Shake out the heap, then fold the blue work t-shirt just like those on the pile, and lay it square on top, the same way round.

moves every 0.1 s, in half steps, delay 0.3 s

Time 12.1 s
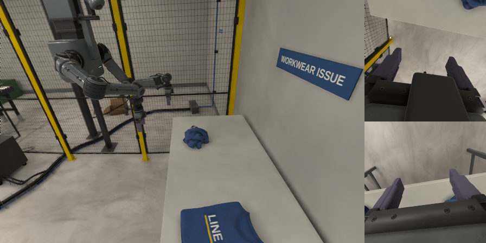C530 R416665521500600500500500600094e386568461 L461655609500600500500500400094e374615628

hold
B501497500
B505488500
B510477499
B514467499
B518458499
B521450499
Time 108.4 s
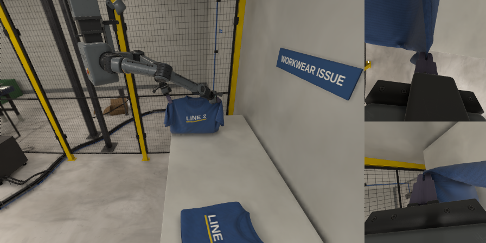C530 R568644581562556555500571429003e467565513 L468644582534593487500486401003e401562647

hold
Re500502498 Le500502502
Re500504496 Le500504504
Re500504494 L500498500e500506504
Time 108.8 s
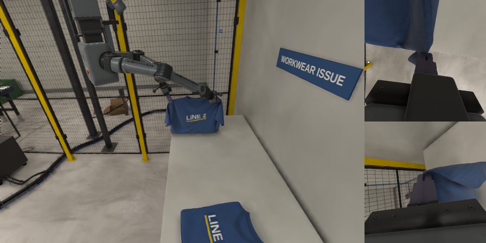C530 R567644581562556555499571429003e467565513 L469644582534593487500486401003e401562647

Le500508502
R500498500e499506492 Le500506504
Re499512490
Re497512490 Le500510504
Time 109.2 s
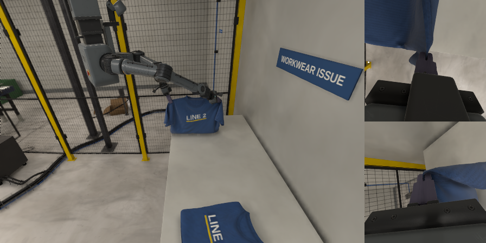C530 R567644581562556555499571429003e467566512 L469644582534593487500486401003e401563648

Re499510492 Le500512504
Re499512490 Le500514502
Re497514488 Le500514504
Re497514488 Le498514502
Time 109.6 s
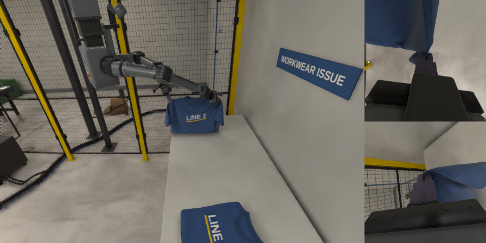C530 R567644581562556555499571429003e467568510 L469644582534593487500486401003e401565648

Re497516490 Le500516504
Re497516490 L500498500e500514502
R502498500e497518490 Le498512502
Re495522488 Le498516500
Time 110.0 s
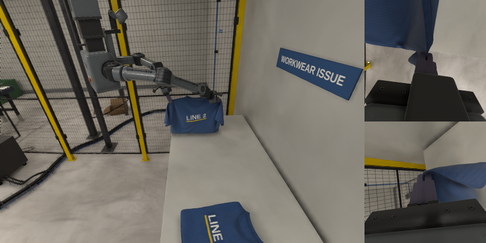C530 R567644581562556555499571429003e466572507 L469644582534593487500486401003e402569649

Re495524488 Le498520502
Re495524490 Le498520502
Re495522492 Le498516500
Re495522492 Le498518500
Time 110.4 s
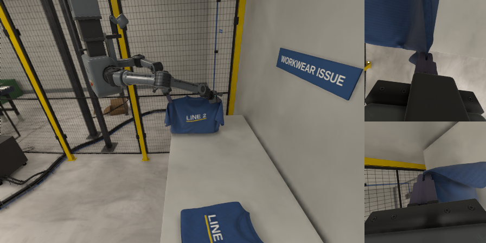C530 R568644581562556555499571429003e465576505 L468644582534593487500486401003e401573649

Re495522492 Le498518500
Re496520494 Le498514498
Re496522494 Le498516498
Re496522494 Le498516498
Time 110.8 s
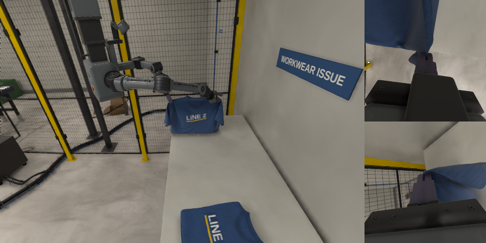C530 R568644581562556555499571429003e464581503 L468644582534593487500486401003e401577649

Re498520496 Le496514498
Re496524496 Le496516496
Re496528494 Le496520496
Re496526496 Le496518496
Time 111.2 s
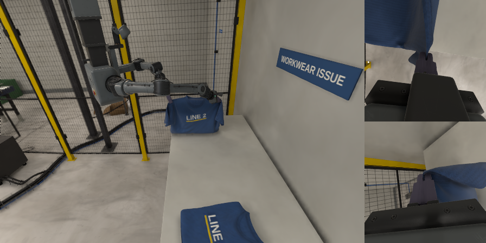C530 R568644581562556555499571429003e464586501 L469644582534593487500486401003e400580648

Re498524498 Le496516496
Re498522498 Le496516496
Re498522498 Le496516496
Re498522498 Le496514494
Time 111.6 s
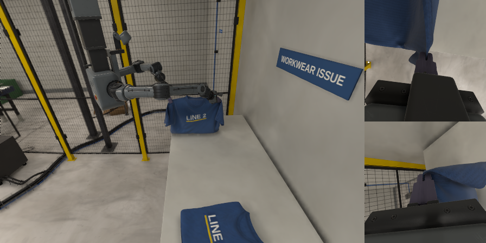C530 R568644581562556555499571429003e463592500 L469644582534593487500486401003e400584647

Re498520500 Le496514494
Re498520500 Le494514495
Re498522500 Le494514495
R500502500e498522500 Le493516493
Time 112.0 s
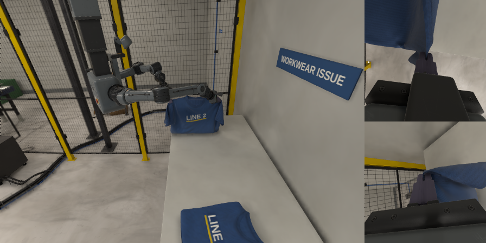C530 R568644581562556555499571429003e462597500 L469644582534593487500486401003e399587646

Re498522502 L500500500e493516493
Re498524502 Le491514493
Re498522502 L500500500e491510493
Re498518504 Le491508493
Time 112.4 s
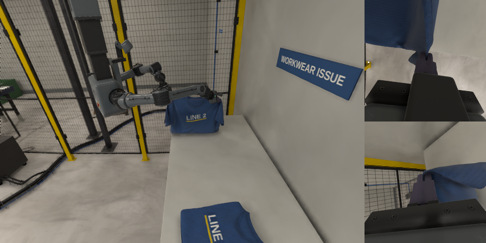C530 R568644581562556555499571429003e462602500 L468644582534593487500486401003e398591644

Re498514502 Le492506495
Re498512502 Le494506496
Re500510502 Le496504496
Re500510502 Le496504498
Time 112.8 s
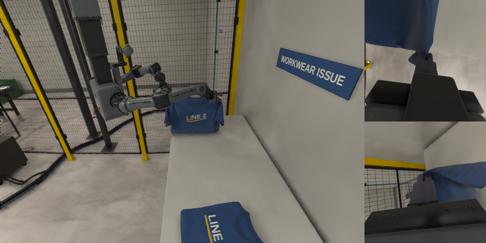C530 R568644581562556555499571429003e461606501 L468644582534593487500486401003e396592642

R500502500e500508500 L500502500e496504498
Le496504500
hold
hold
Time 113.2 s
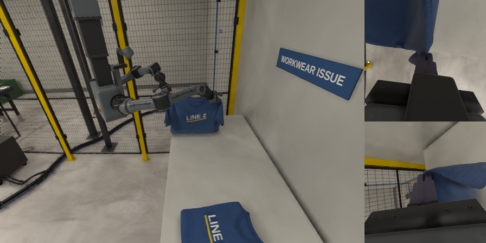C530 R568644581562556555499571429003e461608501 L468644582534593487500486401003e395593641

hold
hold
hold
hold
R500500502 L500500502 B499499500
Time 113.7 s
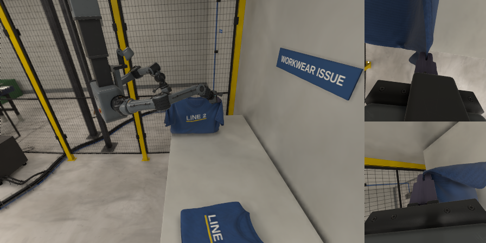C530 R568644581562556555499571429003e461608501 L468644582534593487500486401003e395593641

R500500504 L500500504
R500500506 L500500504 B499498500
R501500508 L501500508 B498497500
R503500510 L501500510 B497496500
R501500510 L501500510 B497496500
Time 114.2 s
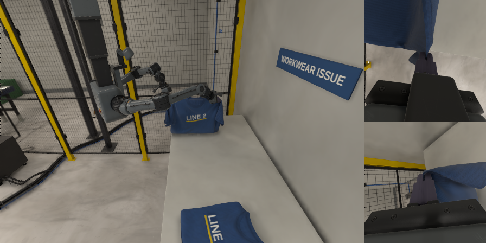C530 R567644581562556555499571429003e461608501 L468644582534593487500486401003e395593641

R499500512 L501500510 B497495500
R501500514 L499500514 B496494500
R503500514 L499500514 B495494500
R501500514 L501500516 B495493500
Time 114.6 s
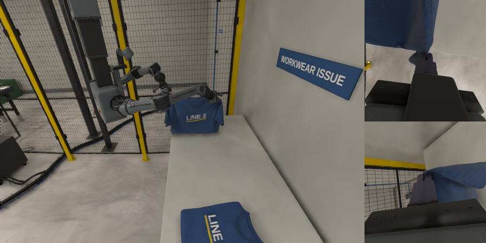C530 R567644581562556555499571429003e462608500 L469644582534593487500486401003e395593641

R499500518 L499500518 B495493500
R502500520 L501500518 B495492500
R502500520 L502500520 B494491500
R502500520 L500500522 B493491501
